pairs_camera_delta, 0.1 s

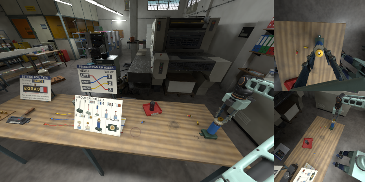R 592 186 635, 0 83 56, 19 55 -81, 38. Base. Camera 731, 0 -83 -56

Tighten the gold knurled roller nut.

position x=+0 y=+0 z=+0 rotation rx=+0.0 ry=-7.2 rz=-4.9 grip=+1 | base forward=+0 left=+0 turn_left=+0.0
